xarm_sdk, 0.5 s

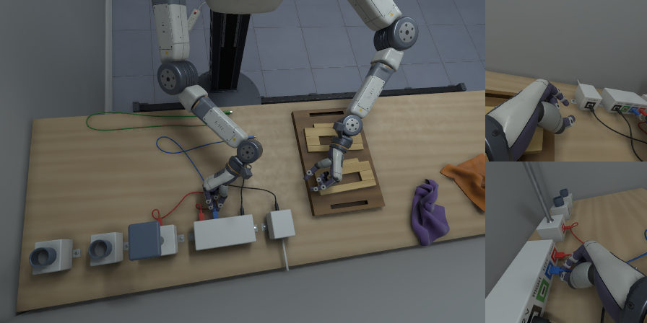R 720 -153 34, 75 -7 -66, -12 -99 -4, 0, tips 15 40 124, 17 55 126, 6 44 64, -10 43 57, -22 42 52. L 683 165 85, 29 -77 -56, -96 -24 -17, 12, tips 14 -28 124, 15 -66 125, 6 -44 74, -10 -40 66, -22 -39 60. Base. Camera 826 -188 907, -28 16 -95, 14 98 13
right.set_servo_cartesian([720.4, -153.1, 33.9, -176.6, -48.8, -9.5])
right.set_gripper_position(0)
right.move_thumb(15.1, 40.3, 124.0)
right.move_index(17.2, 55.2, 126.4)
right.move_middle(6.2, 44.4, 64.0)
right.move_ring(-10.2, 42.8, 57.3)
right.move_little(-22.1, 41.7, 51.9)
left.set_servo_cartesian([683.1, 164.6, 84.9, -162.9, -53.8, -90.0])
left.set_gripper_position(109)
left.move_thumb(14.5, -27.7, 124.0)
left.move_index(14.9, -66.3, 125.4)
left.move_middle(6.2, -43.8, 73.9)
left.move_ring(-9.7, -40.4, 65.8)
left.move_little(-21.5, -38.9, 59.5)
base.move(0.0, 0.0, 0.0)

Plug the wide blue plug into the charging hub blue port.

right.set_servo_cartesian([704.7, -151.3, 51.0, -176.6, -48.8, -9.0])
right.set_gripper_position(84)
right.move_thumb(15.0, 30.3, 124.8)
right.move_index(15.1, 64.9, 124.8)
right.move_middle(6.3, 44.1, 71.4)
right.move_ring(-10.2, 40.7, 65.5)
right.move_little(-21.2, 39.3, 59.1)
left.set_servo_cartesian([546.3, 164.5, 111.0, -174.5, -46.5, -89.9])
left.set_gripper_position(110)
left.move_thumb(14.5, -27.8, 124.0)
left.move_index(14.6, -65.9, 125.4)
left.move_middle(6.2, -44.1, 73.4)
left.move_ring(-9.8, -40.6, 65.2)
left.move_little(-21.0, -39.1, 59.0)
base.move(0.0, -0.3, 0.0)
